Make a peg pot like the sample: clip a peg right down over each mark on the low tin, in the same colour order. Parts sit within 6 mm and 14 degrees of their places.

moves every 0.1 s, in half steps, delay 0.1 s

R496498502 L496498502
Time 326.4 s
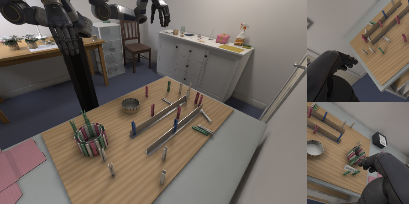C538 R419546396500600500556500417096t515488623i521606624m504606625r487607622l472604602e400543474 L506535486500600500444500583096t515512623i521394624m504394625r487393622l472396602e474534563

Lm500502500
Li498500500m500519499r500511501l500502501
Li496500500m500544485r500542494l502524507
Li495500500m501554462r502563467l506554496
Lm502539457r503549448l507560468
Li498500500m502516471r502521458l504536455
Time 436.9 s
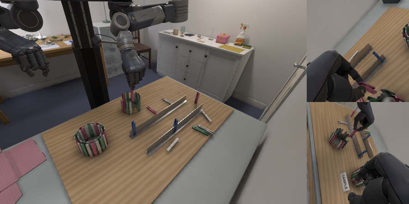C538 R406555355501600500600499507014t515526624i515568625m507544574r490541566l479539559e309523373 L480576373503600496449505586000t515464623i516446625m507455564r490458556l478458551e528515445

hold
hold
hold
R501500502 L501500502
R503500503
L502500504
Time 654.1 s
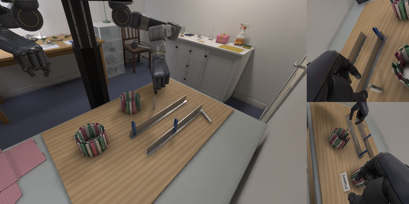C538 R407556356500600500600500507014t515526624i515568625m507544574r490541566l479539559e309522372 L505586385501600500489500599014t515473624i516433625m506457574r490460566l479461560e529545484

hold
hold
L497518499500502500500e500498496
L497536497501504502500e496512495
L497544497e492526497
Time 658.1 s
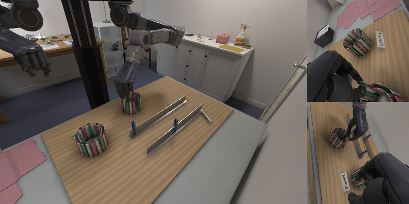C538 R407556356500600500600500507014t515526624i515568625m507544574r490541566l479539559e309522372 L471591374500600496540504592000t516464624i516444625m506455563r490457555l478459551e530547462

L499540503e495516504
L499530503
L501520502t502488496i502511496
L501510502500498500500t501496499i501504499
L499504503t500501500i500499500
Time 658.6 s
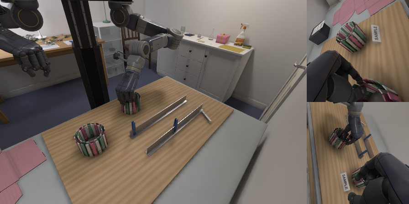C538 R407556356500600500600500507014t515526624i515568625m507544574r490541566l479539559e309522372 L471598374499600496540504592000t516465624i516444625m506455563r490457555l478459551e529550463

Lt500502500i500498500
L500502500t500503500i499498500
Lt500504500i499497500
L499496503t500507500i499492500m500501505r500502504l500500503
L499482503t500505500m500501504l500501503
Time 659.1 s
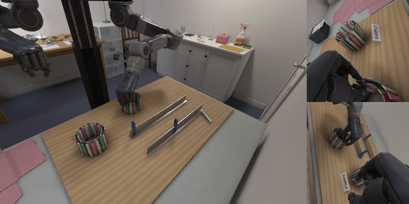C538 R407556356500600500600500507014t515526624i515568625m507544574r490541566l479539559e309522372 L471598374500600496539504592009t516471624i515438625m506456564r490457556l478459552e529551463

L501466502m500501508r500502507l501502506
L510458502499494498500i500498500r500500504l500501503
L519460503499486498500m500499504r500500502l500500503
L531472502500478500500m500500502r500500502l500500502
L544484501500472500500m500500502e504488516
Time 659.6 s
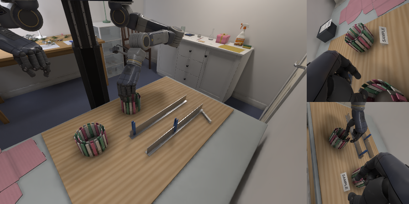C538 R407556356500600500600500507014t515526624i515568625m507544574r490541566l479539559e309522372 L474590374501600496532504595014t516473624i515433625m506456572r490459563l478460557e530547463

L550496500500466500500m500500502r500500502
L553502502499462498500m500500502r500500502l501500501
L555506501499462498500
L555504501499462498500r500501501
L555504501499462498500l500501501
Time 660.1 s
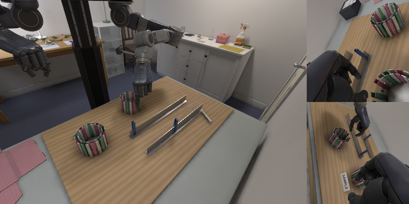C538 R407556356500600500600500507014t515526624i515568625m507544574r490541566l479539559e309522372 L489590373502600496499504600014t516474624i515433625m507457574r490459566l479460559e530547468

L555506501499462498500
L556506500499462498500e498504501
L555504501499462498500
L555504501502462499500
L554504499502462499500
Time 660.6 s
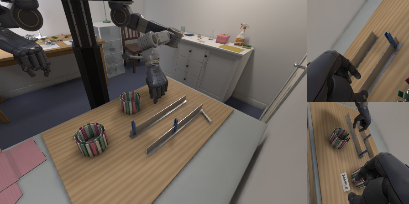C538 R407556356500600500600500507014t515526624i515568625m507544574r490541566l479539559e309522372 L506591373504600498460504591014t516474624i515433625m507457574r490460566l479461560e529550469

L554506499499464498500
L554506499499464498500e499502487
L555504501501462497500e501498482
L555502501501462497500e500500478
L555504501500462500500e498502479
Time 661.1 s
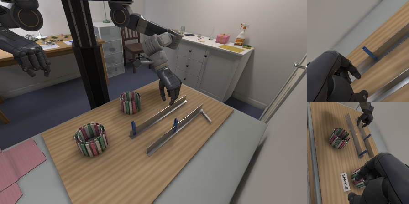C538 R407556356500600500600500507014t515526624i515568625m507544574r490541566l479539559e309522372 L520593373506600500433504574014t516474624i515433625m507457574r490460566l479461560e528551466

L554506499500462500500e498502479
L555504501501462497500e498500475
L555504501501462497500e497500473
L555504501501462497500e496498471
L555504501502462499500e497494468
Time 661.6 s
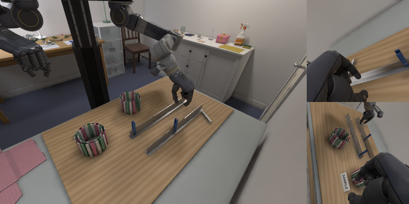C538 R407556356500600500600500507014t515526624i515568625m507544574r490541566l479539559e309522372 L536594372506600502411504545014t516474624i515433625m507457574r490460566l479461560e528552461

L554504499500464500500
L554504499500464500500
L555504501501462497500
L555504501501462497500
L556504500500462500500
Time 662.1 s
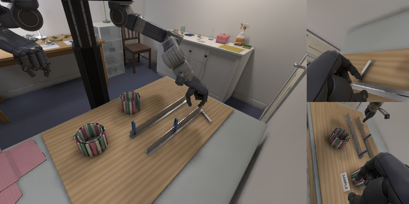C538 R407556356500600500600500507014t515526624i515568625m507544574r490541566l479539559e309522372 L551596372505600506401505510014t516474624i515433625m507457574r490460566l479461560e527551452

L555504501500462500500
L550504500502464499500e489482455
L546504500502470499500
L537502500499476498500
L522500501499484498500
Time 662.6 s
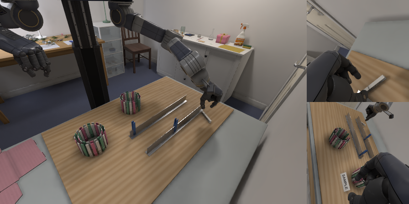C538 R407556356500600500600500507014t515526624i515568625m507544574r490541566l479539559e309522372 L566598371502600508403504475014t516474624i515433625m507457574r490460566l479461560e523547439

L510500502
L503498503500498500500
hold
hold
L498538501499498498500t500497501i500503500
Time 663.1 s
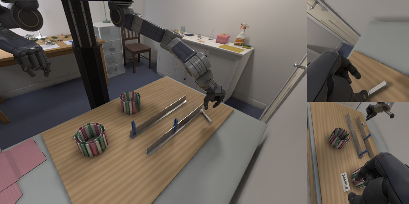C538 R407556356500600500600500507014t515526624i515568625m507544574r490541566l479539559e309522372 L568598372502600508404504472014t516474624i515433625m507457574r490460566l479461560e523546437

L499572498501496497500t500498500i500503499l500500499
L498568501t500493498i501508498m500500497r500499498l500499498
L498544501t500498500i500501500m500499500r499500500l500499500
L499524503t500496499i500504499m500500499r500500499l500500499
L499514503t500493499i501506499m500500497r500500497l501500497
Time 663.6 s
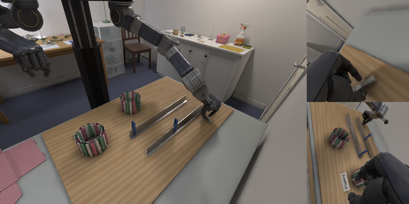C538 R407556355500600500600500507014t515526624i515568625m507544574r490541566l479539559e309522372 L568612371503600509405506470007t516469624i516438625m507456573r490460565l478461559e519552435

Lt500501500i500499500m500500501r500500501l501500501
Lt500498500i500501500m500500501r500500501l501500500
Lt500506502i499495502m500500502r500500502l500500502
Lt499501501i499499501m500500501r500500501
Lt500499501i500502501
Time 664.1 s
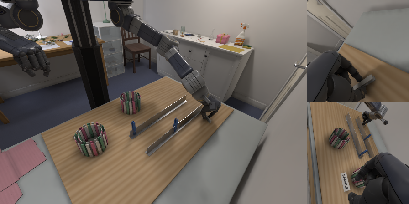C538 R407556356500600500600500507014t515526624i515568625m507544574r490541566l479539559e309522372 L568612371503600508405506470004t515466623i516438625m507457573r490460565l479461559e519553435

Lt500498501i500505500
Lt500497501i500505500
Lt500496500i501505500
Lt500497500i500502500
Lt501496498i501505498
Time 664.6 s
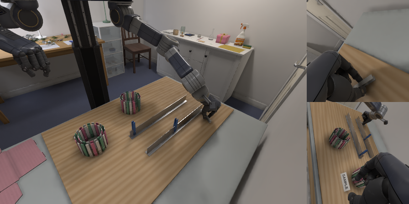C538 R407556356500600500600500507014t515526624i515568625m507544574r490541566l479539559e309522372 L568612371503600508405506471000t515464625i516442626m507457574r490460566l479461559e519553434

Lt501492497i501509496m500500497r500500497l500500498
Lt501490496i501510496
L500502504t501490497i501508497m500500497r500500497l501500497
L500498504m500500497r500500497
L500494504m500500497r500500497l501499498
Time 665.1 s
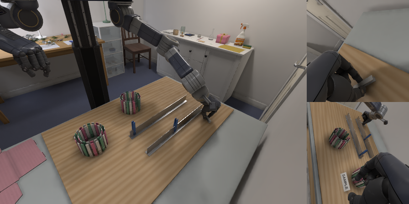C538 R407556356500600500600500507014t515526624i515568625m507544574r490541566l479539559e309522372 L567612371503600508405506471000t515464624i516444625m507456571r490460563l479461557e519553435

L500488504m500500497r500500497l500500498
L499480503e504486500
L499476503m500500497r500499497l500500498
L499470503
L499466503t502490497m500500497l500499498
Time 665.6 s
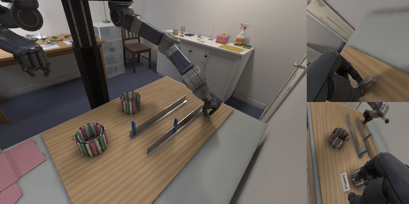C538 R407556356500600500600500507014t515526624i515568625m507544574r490541566l479539559e309522372 L568608371503600509405506470000t515464624i516444625m507456566r490460558l479460553e520551435

L499456503r499499498
L497452503
L492456506500506500500m500499499r500499499l500499499
L486466508500514500500
L476482515500522500500
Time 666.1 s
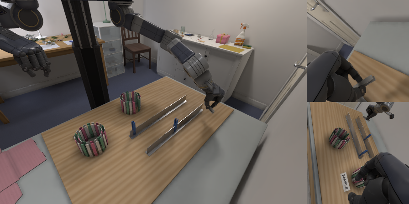C538 R407556356500600500600500507014t515526624i515568625m507544574r490541566l479539559e309522372 L567597372504600508404506474000t515463624i516444625m507456563r490458556l478459552e523547437

L467496520500528500500r499499499e517508551
L462502523501534502500e516510558
L460502523501538502500e512514560
L458504524500538500500e510514559
L458504524500538500500
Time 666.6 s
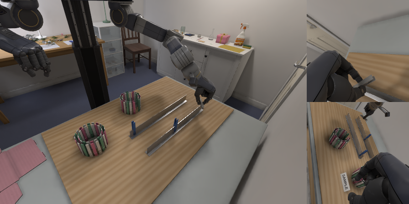C538 R407556356500600500600500507014t515526624i515568625m507544574r490541566l479539559e309522372 L557596377506600507400506504000t515463624i516444625m507455563r489457556l478459551e527550452

L460502523499538503500
L460502523499538503500
L458502524500536500500
L458502524500536500500e498504553
L458502524500538500500e498498553
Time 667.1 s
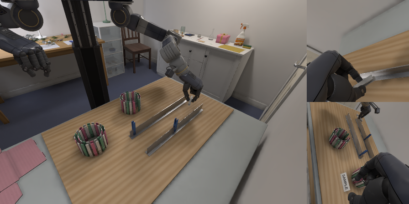C538 R407556356500600500600500507014t515526624i515568625m507544574r490541566l479539559e309522372 L545597384508600504410506542000t515463624i516444625m507455563r489457556l478459551e528553471

L460502523500538500500e497498554
L460502523501538502500e493500551
L458504524501538502500e491498551
L458504524500538500500e491496550
L460502523500538500500e491494550
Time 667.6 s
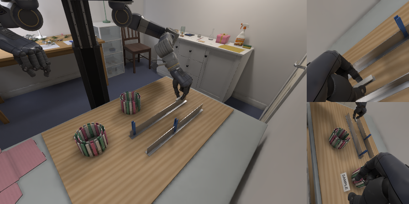C538 R407556356500600500600500507014t515526624i515568625m507544574r490541566l479539559e309522372 L535598389509600502428505570000t515463624i516444625m507455563r489457556l478459551e526553483

L460502523500538500500e490492548
L460502523500536500500e491486545
L462502523501534502500
L466504521501532502500
L468518518500522500500
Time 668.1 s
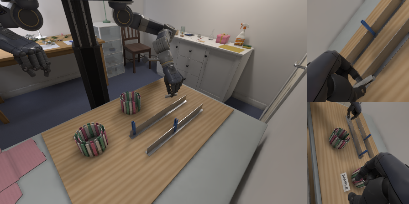C538 R407556356500600500600500507014t515526624i515568625m507544574r490541566l479539559e309522372 L523599396509600499459505591000t515463624i516444625m507455563r489457556l478459551e523549498

L470532517498512501500
L470540517499506503500
L474540515500506500500
L484536509
L493530505
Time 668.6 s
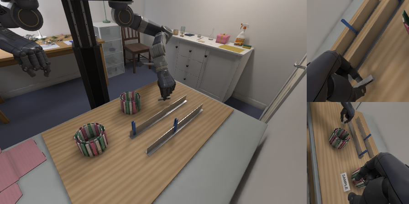C538 R407556356500600500600500507014t515526624i515568625m507544574r490541566l479539559e309522372 L517608399509600498466505594000t515463624i516444625m507455563r489457556l478459551e519554502

L499520503
L501510502t501493498i501506498
L501504502t500498499i500502499
Lt500501500i500499500
Lt500502500i500498500
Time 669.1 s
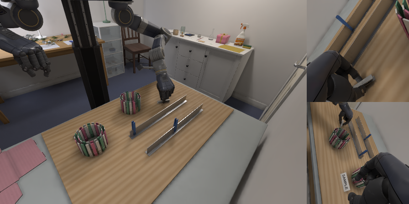C538 R407556356500600500600500507014t515526624i515568625m507544574r490541566l479539559e309522372 L516612399509600498466505594000t515463624i516442625m507455563r489457556l478459551e517557503

Lt500504500i500498500
Lt500506501i499497500
Lt500507501i499496500m500500502r500500503l500501502
Lt500508501m500501507r500501503l501502505
Lt500509501i500497500m499501505r500502507l500501504
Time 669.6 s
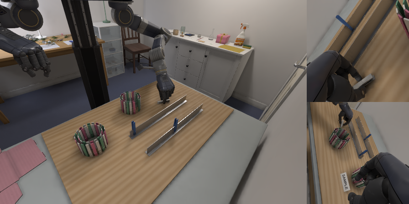C538 R407556356500600500600500507014t515526624i515568625m507544574r490541566l479539559e309522372 L517612399509600498466505594005t515466623i515438625m507455565r490458557l478459552e517557503

Lt500508501r500501503
L499500503t500507501m500501504r500500502l500500502
L499492503r500500502
L499484503t500505501m500501503l501500502e509486496
L496484500502500495500t500499501m500500502r500500502
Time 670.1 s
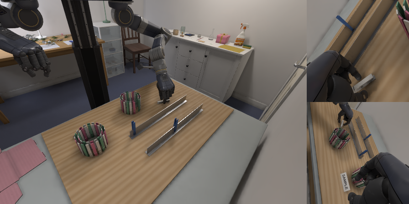C538 R407556356500600500600500507014t515526624i515568625m507544574r490541566l479539559e309522372 L517611399509600498466505594014t515475624i515435625m507458572r490459563l478460557e518555503

L493490499505500487500t500496500m500499502r500500502l501500502
L490490498508500479500
L490488498510500472500r500500502
L488486498511500469500l500501501
L488486498511500469500
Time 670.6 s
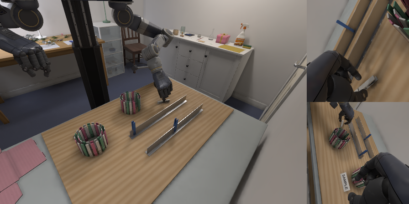C538 R407556356500600500600500507014t515526624i515568625m507544574r490541566l479539559e309522372 L515608399529596506467505594010t515471624i515435625m507457574r490459566l479461559e521558495

L488486498511500469500
L490488498510500472500
L490490498508500477500
L493492499506500482500
hold
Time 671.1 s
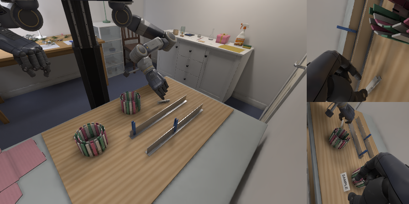C538 R407556356500600500600500507014t515526624i515568625m507544574r490541566l479539559e309522372 L514604398549586512468505595010t515471624i515435625m507457574r490459566l478461560e523559484

L499498503501500497500
hold
hold
L500514500
L501530497500498500500e497506493
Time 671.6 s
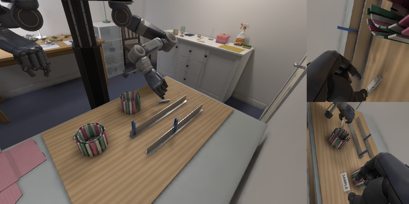C538 R407556356500600500600500507014t515526624i515568625m507544574r490541566l479539559e309522372 L514605398552585513468505595010t515471624i515435625m507457574r490459566l478461560e523560481

L502536499
L500532500
L499524503
L499514503
L499506503
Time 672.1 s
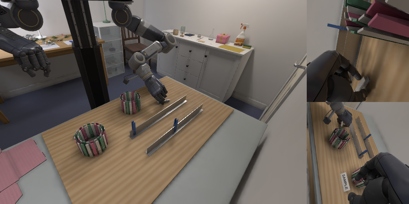C538 R407556356500600500600500507014t515526624i515568625m507544574r490541566l479539559e309522372 L514612398552585514468505594010t514471624i515435625m507457574r490459566l478461560e522562481

hold
hold
Lt503497500i500504500
Lt502496500
Li500505500
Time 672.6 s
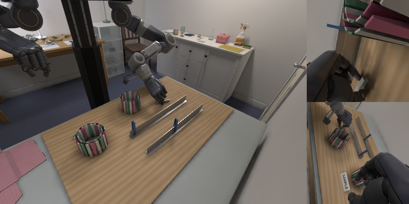C538 R407556356500600500600500507014t515526624i515568625m507544574r490541566l479539559e309522372 L513613398552585514468504594008t513470624i515437625m507457574r490459566l478461560e522562481

Lt502495500i500505500
Li501505500
Lt502495500i501506500
Lt502495500i501507499
Lt502495500i501508499
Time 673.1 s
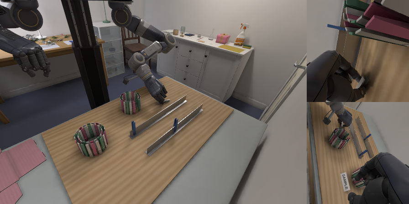C538 R407556356500600500600500507014t515526624i515568625m507544574r490541566l479539559e309522372 L514612397552584513468505595000t514464624i516442627m507457574r490459566l478461560e522562481

Lt502498499i501506498
Lt502494498i502510497m500500498r500500498l501500498
Lt502490496i502513495m500500497r500500497
Lm500500497r500500497l501499497
Lt502490497m500500497r500500497
